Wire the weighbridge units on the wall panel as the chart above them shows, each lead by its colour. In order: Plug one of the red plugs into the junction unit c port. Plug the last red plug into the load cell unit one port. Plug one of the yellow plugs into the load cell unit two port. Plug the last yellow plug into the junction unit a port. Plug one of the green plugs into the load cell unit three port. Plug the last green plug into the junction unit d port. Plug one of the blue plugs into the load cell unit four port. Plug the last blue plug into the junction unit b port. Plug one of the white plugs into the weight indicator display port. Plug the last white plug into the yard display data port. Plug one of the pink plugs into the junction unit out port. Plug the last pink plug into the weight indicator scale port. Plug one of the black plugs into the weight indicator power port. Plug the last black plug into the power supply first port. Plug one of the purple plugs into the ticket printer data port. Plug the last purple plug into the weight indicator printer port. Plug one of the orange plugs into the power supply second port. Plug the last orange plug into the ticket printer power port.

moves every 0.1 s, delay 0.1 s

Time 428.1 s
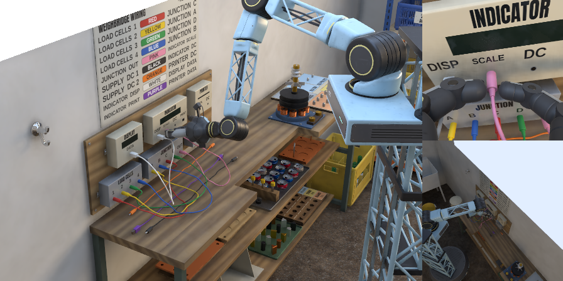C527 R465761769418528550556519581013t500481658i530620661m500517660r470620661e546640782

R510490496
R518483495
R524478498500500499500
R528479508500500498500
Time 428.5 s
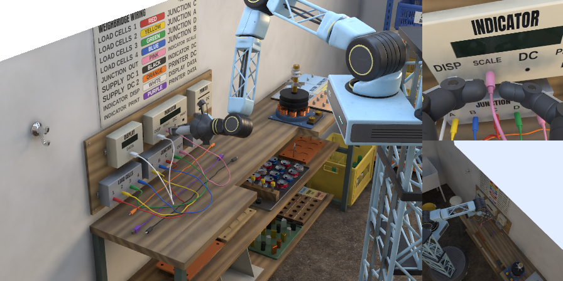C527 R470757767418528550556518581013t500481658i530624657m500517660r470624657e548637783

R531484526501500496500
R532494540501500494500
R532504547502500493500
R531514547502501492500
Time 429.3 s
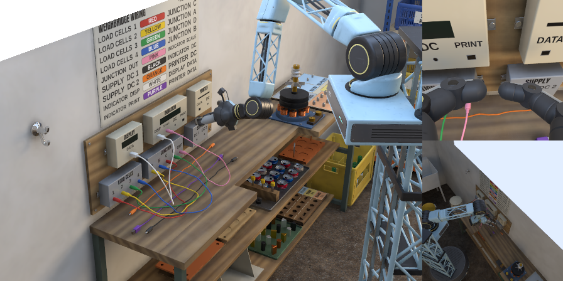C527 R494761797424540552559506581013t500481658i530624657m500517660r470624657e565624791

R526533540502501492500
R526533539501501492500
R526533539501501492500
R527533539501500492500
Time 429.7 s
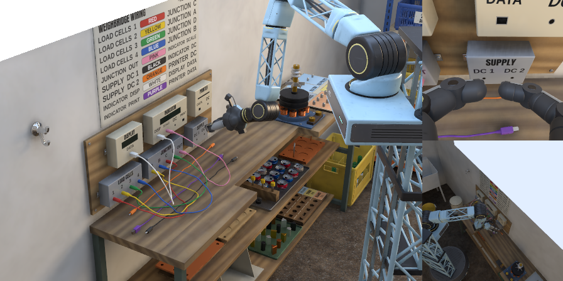C527 R504775813429547553559498581013t500481658i530624657m500517660r470624657e570630795

R527533539501501492500
R527533539501501492500
R526533538501501492500
R522532537501500493500
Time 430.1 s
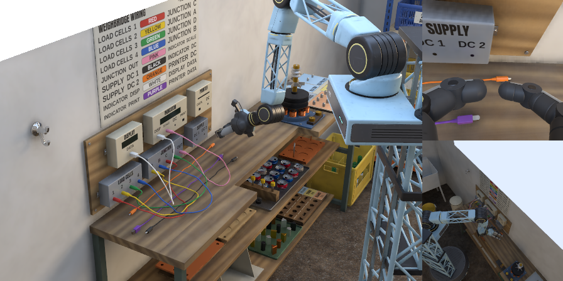C527 R515789829435553554559490580013t500481658i530624657m500517660r470624657e574638799

R514532534501500494500
R504530529501501495500
R493527521
R486523515
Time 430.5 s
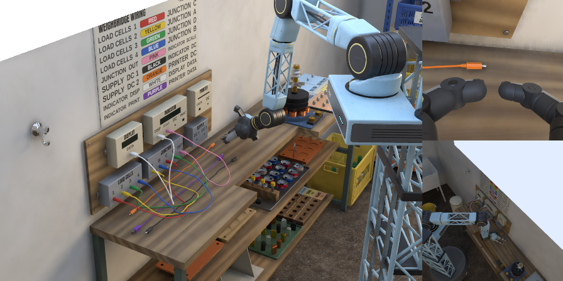C527 R520802843439556555558485580013t500481658i530624657m500517660r470624657e576647801

R483519511
R486514508
R492507504
hold
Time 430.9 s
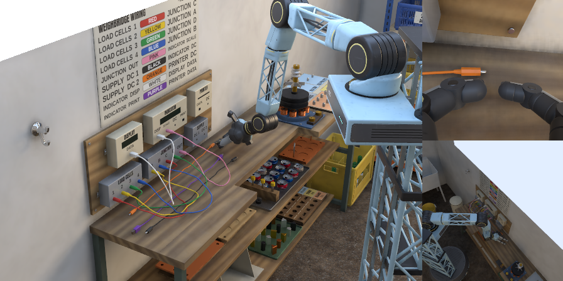C527 R514809847439557555558485580013t500481658i530624657m500517660r470624657e573656800

hold
hold
R492501504t500501500m500499500
R485502508t500502499i500499501m500497499r500499501
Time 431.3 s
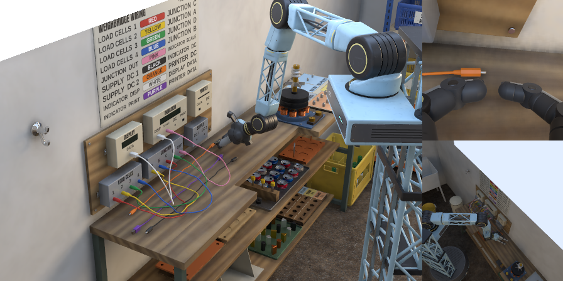C527 R513809847439557556559485580013t500481658i530624657m500517660r470624657e573656800

R479503511t500501500i500500499m500499500r500501500
R479503511t500502499i500499501m500497499r500499501
R480503511501501499500t500505498i500494505m500493497r500495504
R483504509t500500499i500501499m500499500r500499500
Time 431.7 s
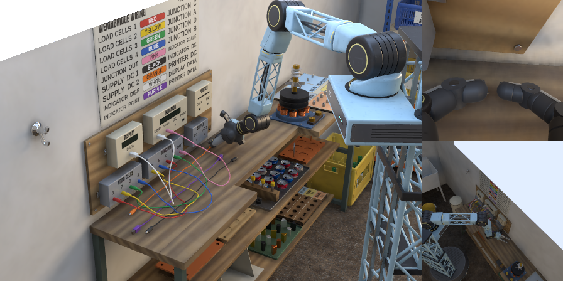C527 R505810852439557556559485580009t500482658i530624657m500515659r470624658e570659799

R488507506t500503499i500498501m500496498r500501499
R495508503t500499501i500504497m500503502
R504507498r500505496
R510504494r500505496
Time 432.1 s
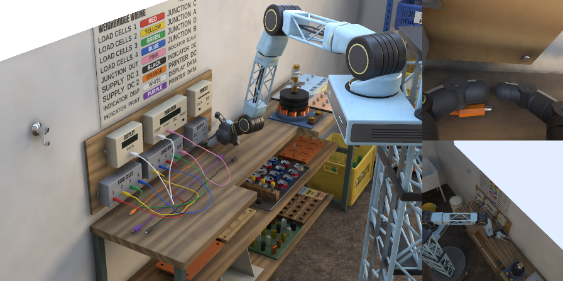C527 R501813854440557556559484579005t500484657i530624658m500512659r470619662e567662797

R515503491r500505496
R517501490t500499501e504497502
R518501488e504496502
R519501487r500502498e506498503
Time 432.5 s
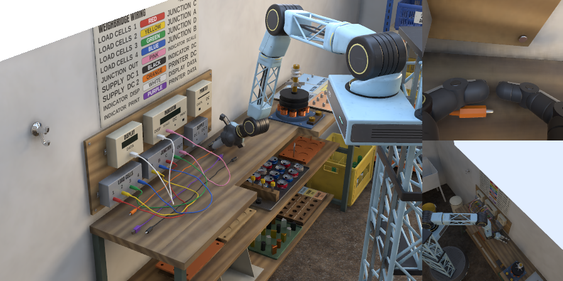C527 R507814850440557557559484579007t500484658i530624658m500514660r470623658e569662798

R521501487e508499504
R523501486e507498505
R522501487e509497504
R519501488e507498503
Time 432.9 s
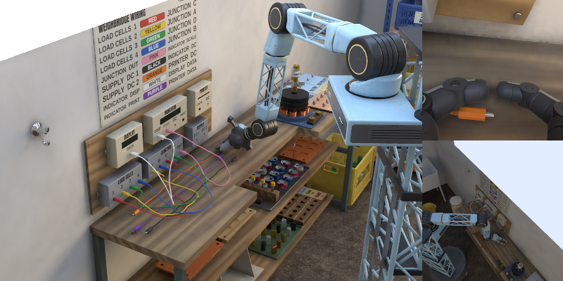C527 R516814845440557556559484579008t500483658i530624658m500514660r470623659e572661800

R512501493e503500503
hold
hold
hold
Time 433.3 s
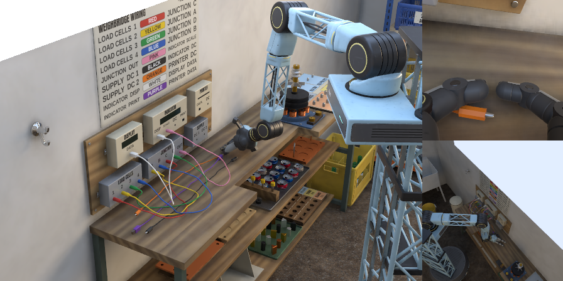C527 R520814843440557556559484579008t500483658i530624658m500514660r470623659e574660800

R499490500500500500500
R498480500500501500500t500499500m500501500
R499476498498507500500
R501483494496513499500m500502500
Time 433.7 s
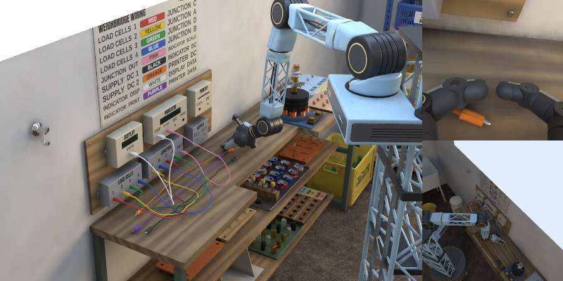C527 R519809843441557557560484578008t500483658i530624658m500514660r470623659e574657800

R502490491495518499500t500499500
R502494490494519499500t500499500
R504496490494520499500m500501500
R503495490494520499500t500498500m500501500
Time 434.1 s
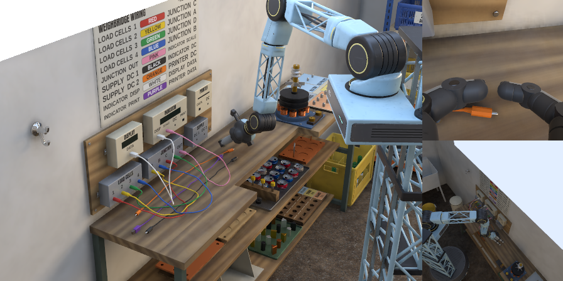C527 R521805839456562565577490563011t500482658i530624658m500516660r470623659e569649798

R503495490494520499500m500501500
R503495490494520499500m500501500
R503496491494520499500m500502500
R502496491493520499500t500499500
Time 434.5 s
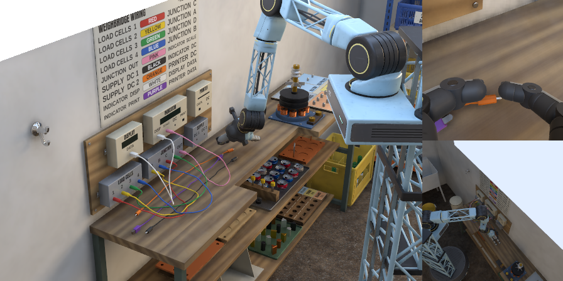C527 R523803836475568569591493540013t500481658i530624658m500517660r470623659e564644795

R503496491493520498500t500498500
R503495491494520498500m500501500
R503495491494520499500t500498500m500501500
R502495491494520499500m500501500
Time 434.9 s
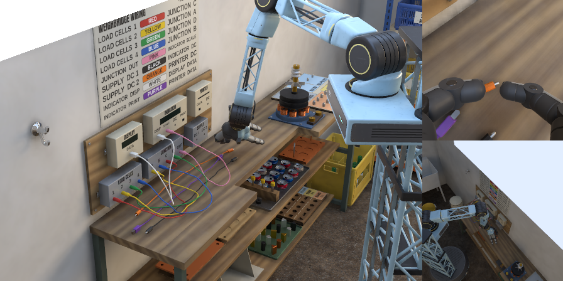C527 R525802832494574567599495515016t500479658i530624658m500519660r470623659e558640791

R503496491493520499500t500498500m500502500
R503496492493520498500
R503497493493520498500m500502500
R501499494494519499500t500499500
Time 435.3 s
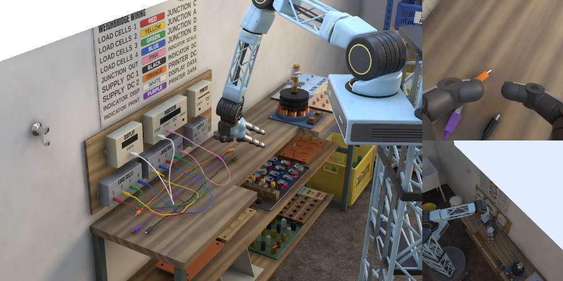C527 R526800828512580559599494488019t500478658i530624658m500520660r470623659e555636788

R497508498495515499500
R493517504496510499500
R491522507498505499500
R491520508500502500500
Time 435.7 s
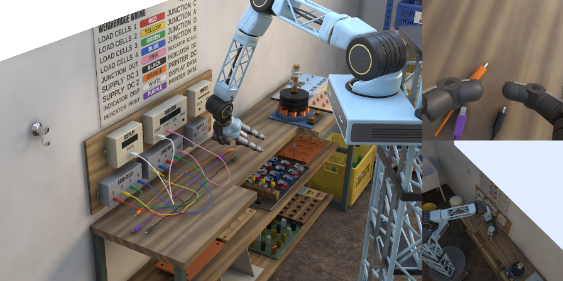C527 R525805828524583550595491470021t500477658i530624658m500521660r470623659e554640788

R494512505
hold
hold
hold
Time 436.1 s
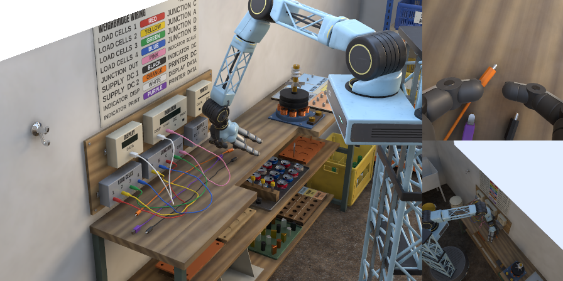C527 R523809830524583550595491469021t500477658i530624658m500521660r470623659e553646788

R500504504503500499500t500498501m500501500
R499509507505499498500
R498512507505499498500t500498500m500502500
R498510505504499499500t500498500
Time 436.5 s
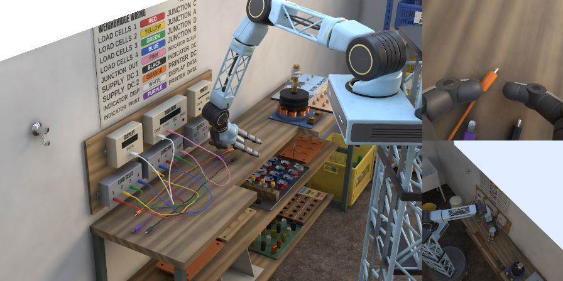C527 R523811832525581554595491469023t500476658i530624658m500522660r470623659e551649787

R499510503503500500500
R500509501
R500506500
hold
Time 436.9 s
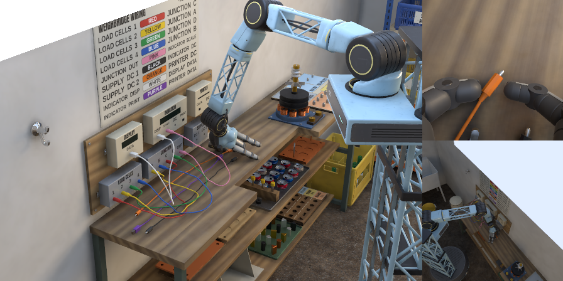C527 R522815833525579556595492469025t500475658i530624658m500523660r470624658e549654786

hold
Rt500504500m500496499r500501499
Rt500505501m500495500
Rm500495500
Rt500504500m500495500
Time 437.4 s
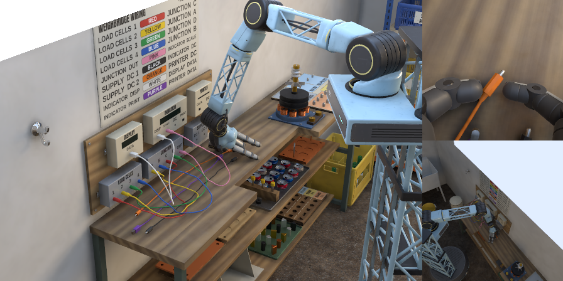C527 R522815833525579556595491469020t500477657i530624658m500521660r470624658e549654786

Rt500503500m500495500
Rt500503500m500498500
Rt500500499m500497498
Rt500500499i500498501m500496498r500498501
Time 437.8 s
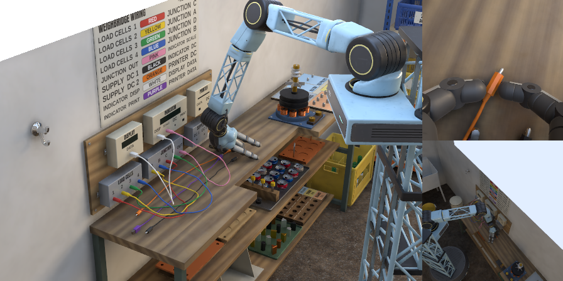C527 R522815833525579556595491469012t500481658i530624658m500516660r470624658e549654786

Rt500502499i500497502m500495498r500497502
Ri500497502r500497503
hold
Rt500503499i500503498r500498502
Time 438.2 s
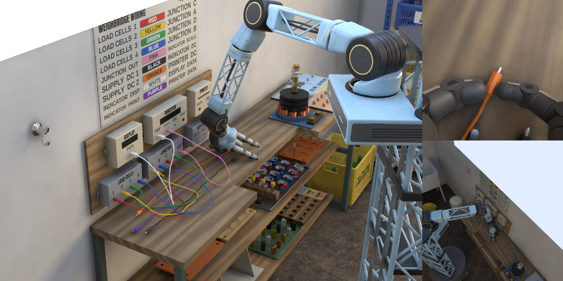C527 R522815833526579556595491469010t500481657i530617664m500514659r470622660e549654786

hold
hold
Rm500497499
hold
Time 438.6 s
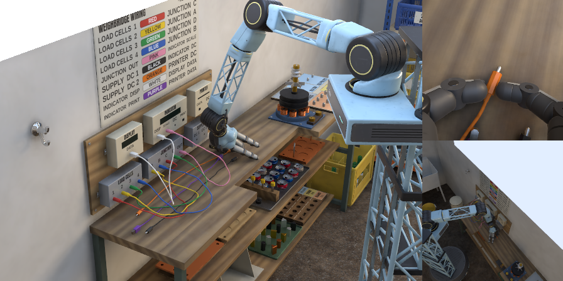C527 R522815833526579556595491469009t500482657i530617663m500514659r470622659e549654786

hold
R500501500
hold
R500500500
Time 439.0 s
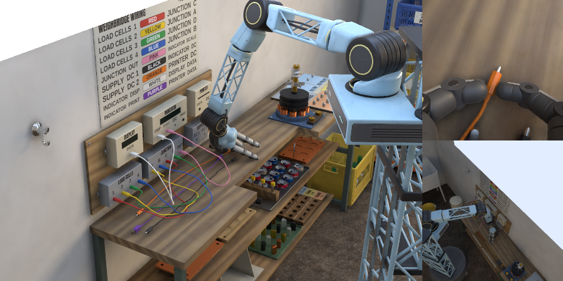C527 R522815833526579556595491469009t500482657i530618663m500514659r470622659e549654785

R500499500t500502499
R501498500
R501496501t500503499m500497499
R503489503500501500500i500501499m500496499r500497502
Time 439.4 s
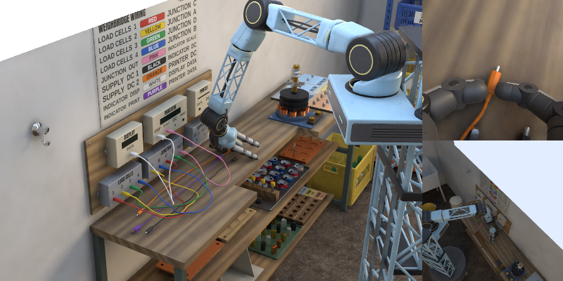C527 R522814833526579556595491469007t500482657i530618663m500513659r470622660e549654786

R506483509500503500500t500504498i500499500m500495498r500497503
R510482523500508500500t500505498i500497502m500494498r500496503
R513489535500512499500t500505498i500496503m500493498r500492506
R512501538500513499500t500506498i500498502m500492497
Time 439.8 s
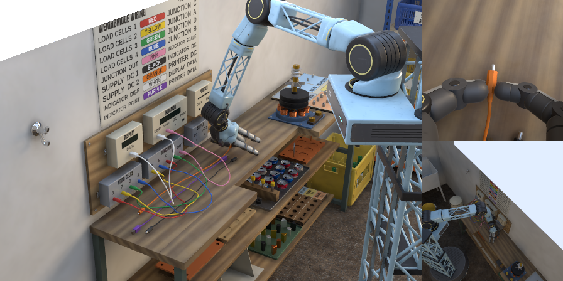C527 R525809837528579555593491465006t500483657i530613666m500512659r470618663e551649787

R509511530500510499500i500499501r500492505
R504517516500506500500t500506497i500499501m500491495r500492505
R502518506501502500500t500507497i500498501m500490495r500493504
R500513500t500506497r500492505
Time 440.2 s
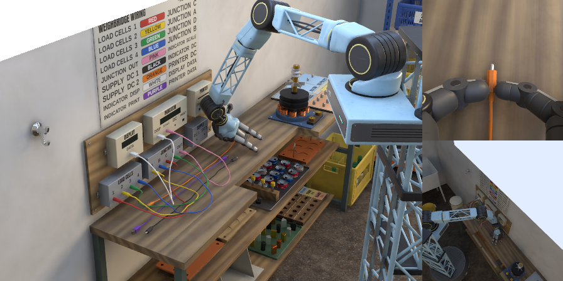C527 R529811849537579550587490452005t500484658i530610669m500512660r470608670e556658791

Rt500507496i500499501m500488493r500492505
R501506499t500508495i500496502m500486492
Rt500509495m500485491
Rt500510494i500498501m500484490r500493504
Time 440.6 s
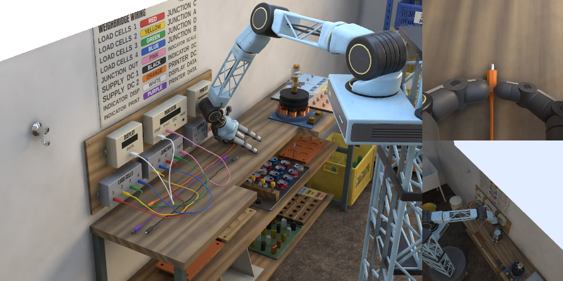C527 R528813849539578548587487452005t500484658i530608670m500512661r470609669e555661790

R500500500500500500500i500497501m500483490
Rt500511494i500496502m500482489
Rr500493504
Rt500512493i500495502m500481488r500494503
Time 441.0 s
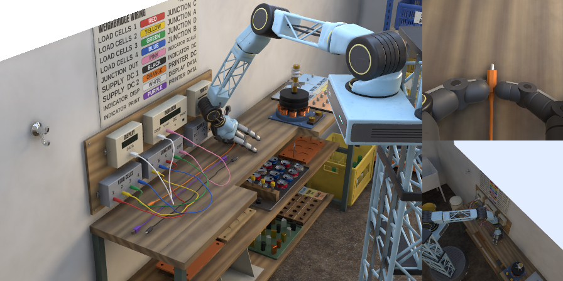C527 R529813849540579547586484452005t500484658i530602673m500512661r470605671e556662790

hold
Ri500496502r500494503
Ri500497501r500493504
R500500500500500500500
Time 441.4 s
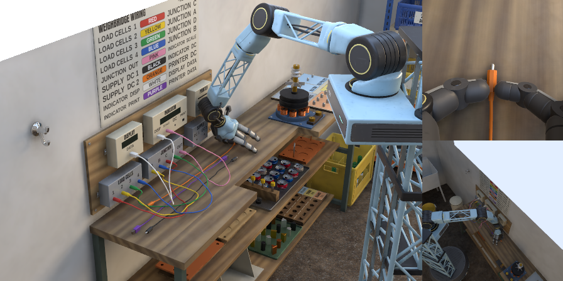C527 R529813849540578547586485452005t500484658i530597675m500512661r470605671e555661790

hold
hold
hold
hold
R500500500500500500500
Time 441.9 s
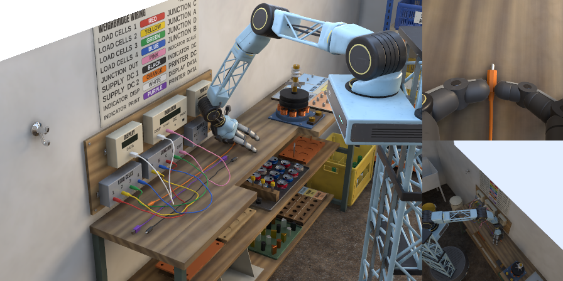C527 R529813849541578547586484452005t500484658i530595676m500512661r470602673e556661790

hold
hold
hold
Rt500507496m500488493r500498501
Rt500501499m500498499r500499500
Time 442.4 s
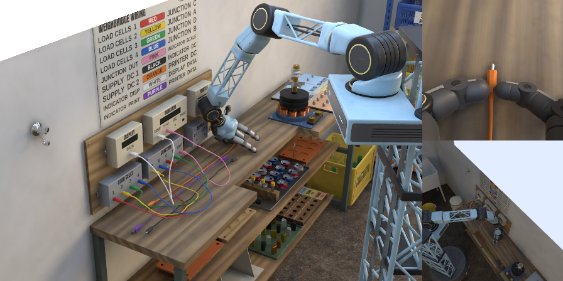C527 R529813849541578546586483452005t500484658i530595676m500512661r470601674e556662790

Rt500499500m500501500r500501500
Rr500500501
Rt500498500m500502500r500499500
Rt500498500m500502500r500500499
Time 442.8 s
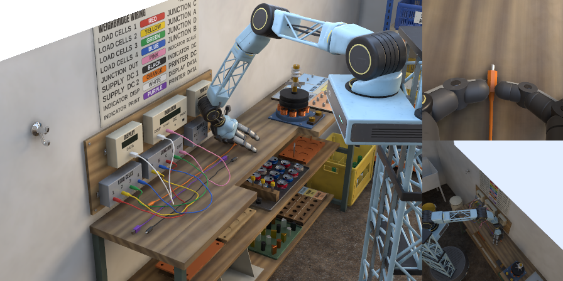C527 R529813849541578547586484452006t500484658i530595676m500513661r470603673e556662790

Rt500495500m500505500r500501499
Rt500497500m500504500r500499501
Rr500498501
Rr500496502
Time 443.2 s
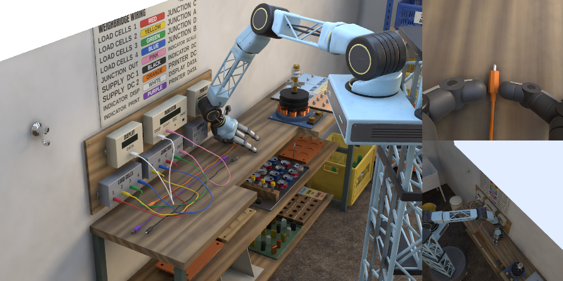C527 R529813849541578547586484452014t500480658i530595676m500517661r470604672e556661790

hold
hold
Rr500497502
R500499500
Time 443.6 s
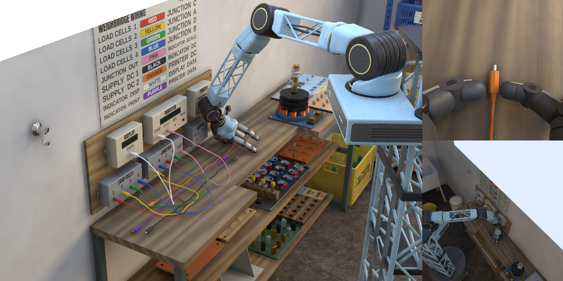C527 R529813849541578547586484452015t500480658i530595676m500518661r470602673e556661790

R500495499
R500489496
R501484483501502502500i500504498r500502499
R501483469501503504500i500515492r500513492
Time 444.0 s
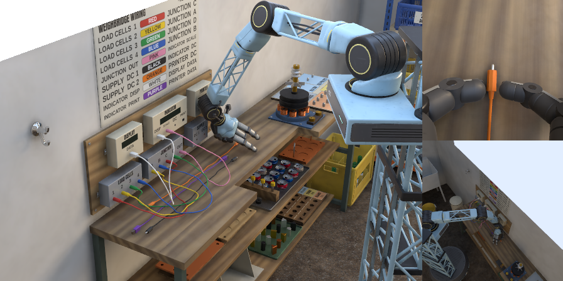C527 R529810848541578547586484452015t500480658i530595676m500518661r470600675e556659790

R502486456500504505500i500517491m500500499r500514491
R502488451500505505500t500501500i500520488m500499499r500514491
R503489449500506505500i500516489r500512491
R502490449500506505500i500512491r500511491
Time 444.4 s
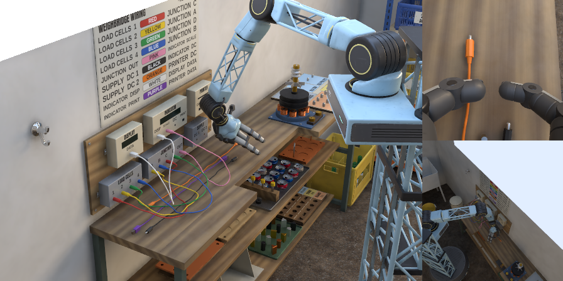C527 R530805831537581545584491447014t500480658i530615665m500517660r470615665e554647789

R501492451500505505500t500501500i500507494
R500495454500505505500r500505496
R496505468500504503500e493501495
R493515482500503502500i500503497e494514498
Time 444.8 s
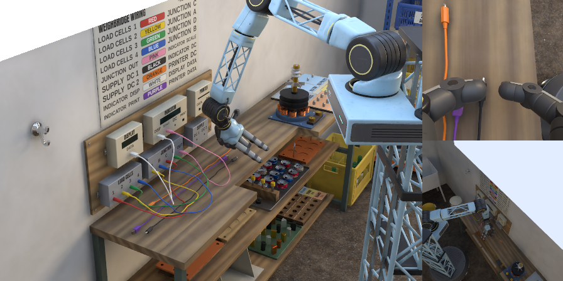C527 R530802811534583543581498441013t500481658i530622659m500517660r470625657e550639785

R492521497
R492518504r500501499
R495512504
hold
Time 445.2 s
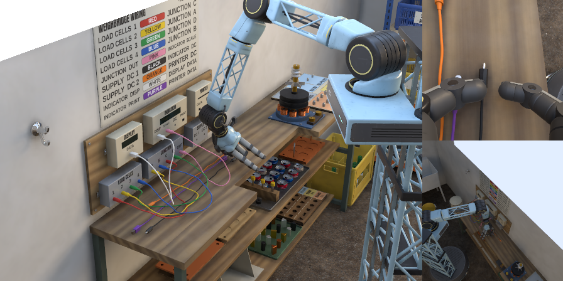C527 R527810810534584543580498439013t500481658i530622659m500517660r470623658e548645784

Rr500502498
hold
hold
R497504503
R494509505500499500500r500503497
